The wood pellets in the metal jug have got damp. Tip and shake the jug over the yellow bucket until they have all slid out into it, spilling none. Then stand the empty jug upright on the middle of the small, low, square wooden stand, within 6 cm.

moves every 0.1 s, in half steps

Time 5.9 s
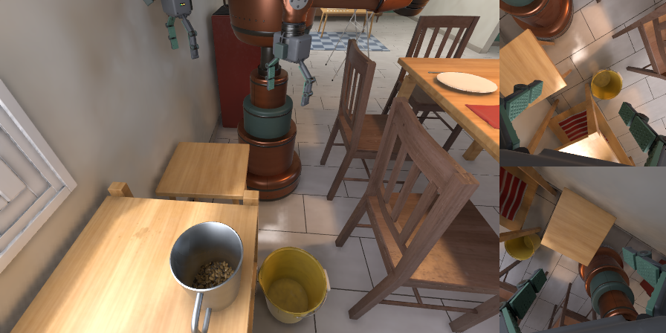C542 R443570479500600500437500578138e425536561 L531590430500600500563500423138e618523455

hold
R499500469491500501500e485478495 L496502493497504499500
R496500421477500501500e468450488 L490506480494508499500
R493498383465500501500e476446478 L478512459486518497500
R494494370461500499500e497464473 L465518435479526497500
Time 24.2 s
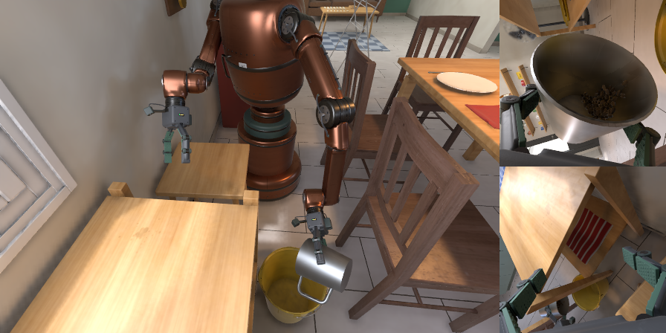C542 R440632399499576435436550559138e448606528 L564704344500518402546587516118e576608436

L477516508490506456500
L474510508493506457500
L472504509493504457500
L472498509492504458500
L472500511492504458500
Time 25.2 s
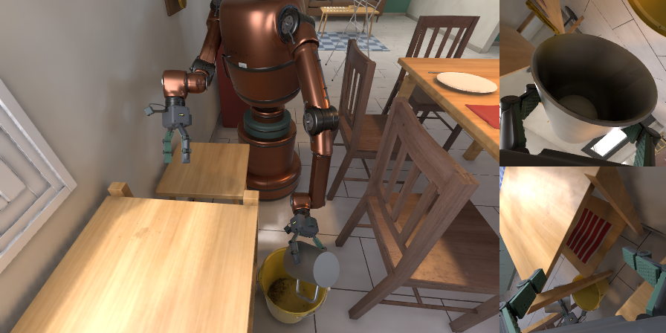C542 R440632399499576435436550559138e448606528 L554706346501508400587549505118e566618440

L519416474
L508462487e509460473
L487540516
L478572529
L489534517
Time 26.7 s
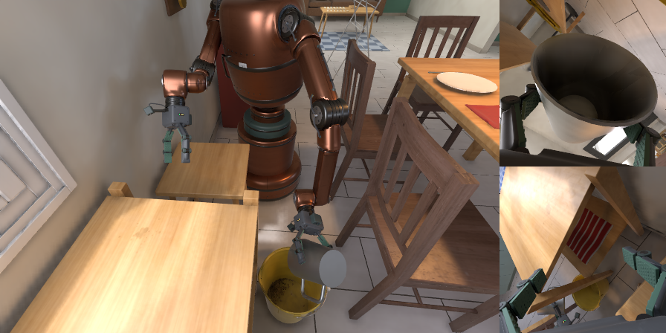C542 R440632399499576435436550559138e448605528 L556698343501509400587549505118e570608434

L479574530
hold
hold
hold
hold
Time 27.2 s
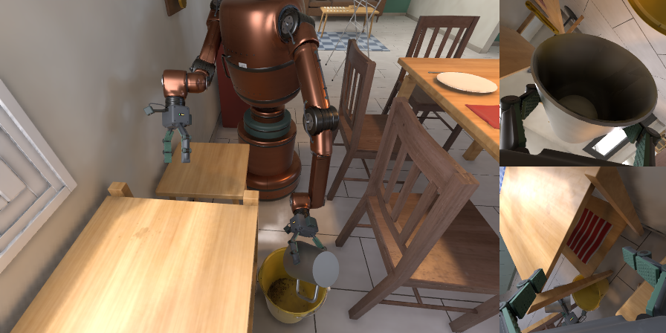C542 R440632399499576435436550559138e448606528 L554706346501508400587549505118e566618440

hold
hold
L499492510503502505500
L495486522508506512500
L490470540516510521500
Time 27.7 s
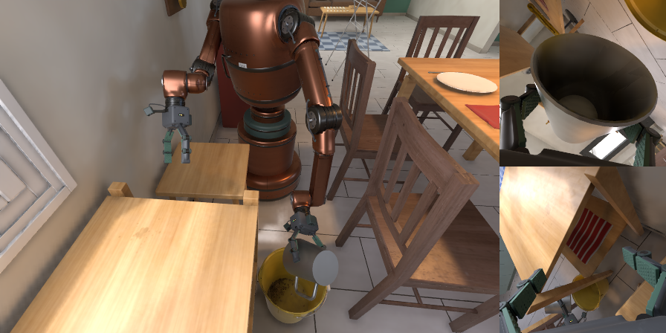C542 R440632399499576435436550559138e448606528 L554705349499512401585552505118e568615438

L485456558522512531500e548394445
L480440575531514540500
L477432589538514547500
L475426597543514548500
L474424603546512549500
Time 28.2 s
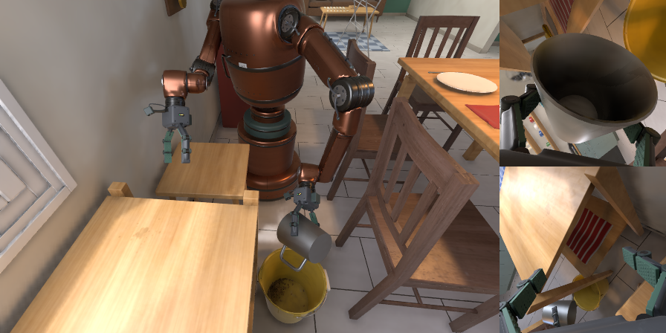C542 R440632399499576435436550559138e448606528 L549692367482536408565574517118e581586427

L472422607548510545500
L470422611552506543500
L461426612552504540500
L449432612550502539500
L429446611543502541500
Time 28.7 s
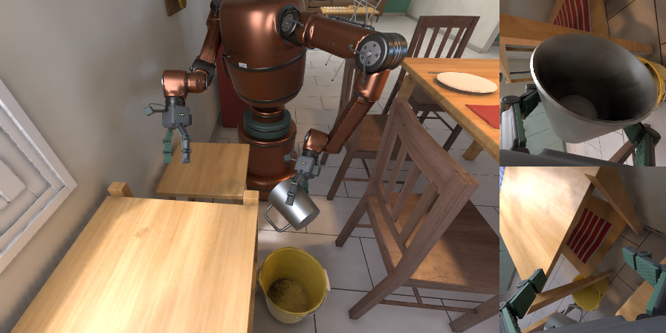C542 R440632399499576435436550559138e448606528 L541676392464560428541579546118e595557429

L414460609539502541500
L394474608536504544500e495494496
L384482607533504543500
L375486605533502543500
L375488605533502540500
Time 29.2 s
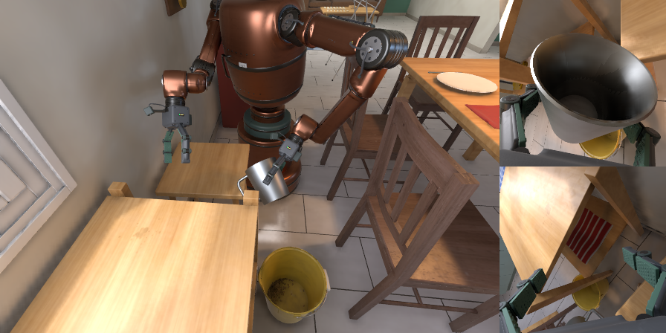C542 R440632399499576435436550559138e448605528 L516671415443562446516573566118e594555429

L375488605537502538500
L377488604538504537500
L377488604542504535500e463548484
L379488603544506531500e456548484
L377486604546506527500e451550484
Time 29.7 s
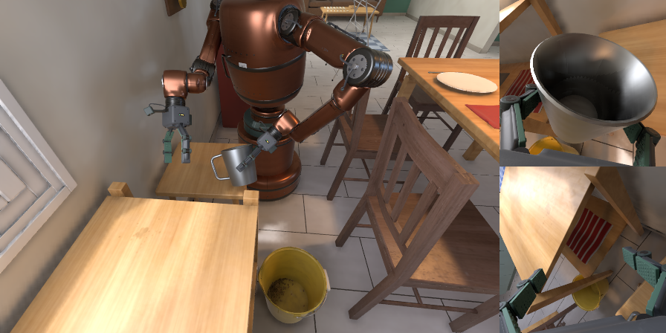C542 R440632399499576435436550559138e448606528 L488669438426558467501551586118e587567426

L377486604550506525500e451552487
L377486604550506522500e445556488
L381488604551506519500e441558491
L389494597548506514500
L398504588543506510500
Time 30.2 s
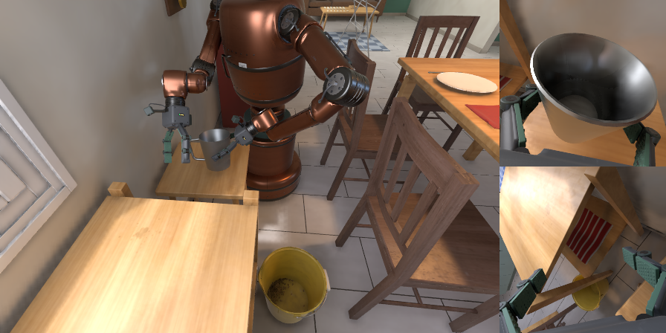C542 R440632399499576435436550559138e448606528 L461667461416554492499514599118e574580423

L418520572533506507500
L437534558522504505500
L460546538513502501500
L476550523
L489544512e482536512
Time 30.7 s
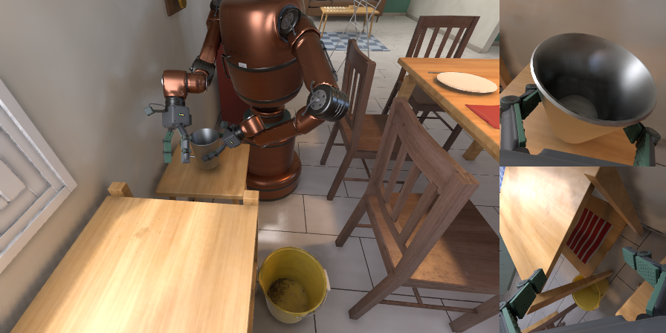C542 R440632399499576435436550559138e448606528 L449676471415553501501500600118e564594425

L496534505e487526509
L499524503e492516505
L502516499e498510504
Le499504503
hold
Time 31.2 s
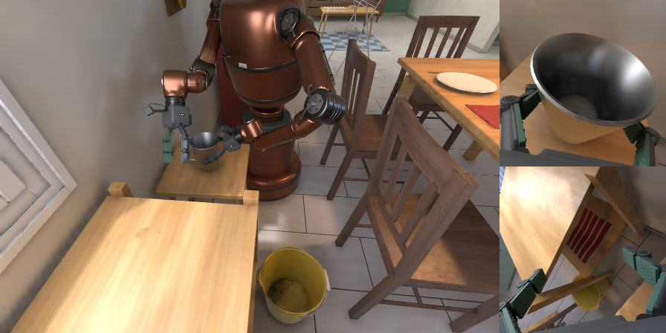C542 R440632399499576435436550559138e448606528 L449681471415553501501500600118e563598426

hold
hold
L500500500500500500520
hold
hold
hold
